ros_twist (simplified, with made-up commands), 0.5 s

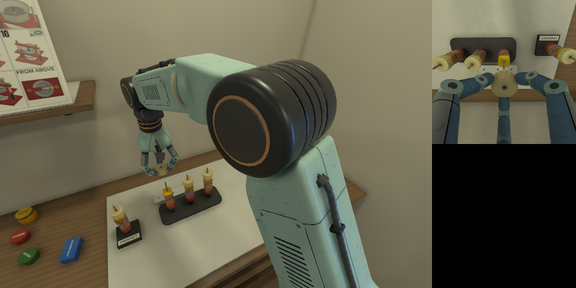R 504 145 275, 0 0 -100, 50 86 0, 35, tips 0 -25 147, 23 13 146, -22 13 147. Base. Camera 47 172 695, 71 -35 -61, -44 -90 0

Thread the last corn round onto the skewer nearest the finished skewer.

twist: {linear: {x: 0.006, y: -0.001, z: -0.134}, angular: {x: 0.00, y: 0.00, z: 0.00}}
gripper: {position: 0.020}
thumb: {thumb_x: 0.000, thumb_y: 0.002, thumb_z: -0.002}
index: {index_x: -0.002, index_y: -0.002, index_z: -0.002}
middle: {middle_x: 0.000, middle_y: 0.000, middle_z: 0.000}
cmd_vel: {linear: {x: 0.000, y: 0.000}, angular: {z: 0.000}}
